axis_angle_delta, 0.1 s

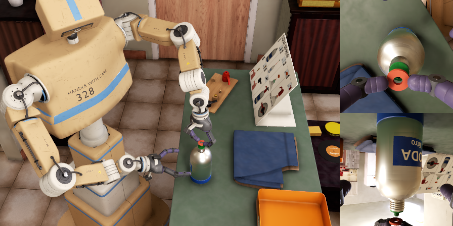R 440 61 134, 52 79 -34, -84 55 0, 110, tips 0 -64 146, 0 63 147. L 486 134 206, 7 0 -100, -99 8 -7, 20, tips 0 20 130, 0 -16 130. Base. Camera 1022 -728 1326, -45 57 -69, 80 60 -4

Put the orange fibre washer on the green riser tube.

right position: 0.0 0.0 0.0; rotation: -0.99 -0.16 0.00 0.1; gripper: 11.1; thumb: 0.0 -0.1 0.0; index: 0.0 0.0 0.0
left position: -0.1 0.2 0.0; gripper: 0.5; thumb: 0.0 -0.3 -0.2; index: 0.0 0.5 -0.2
base: 0.0 0.0 0.0
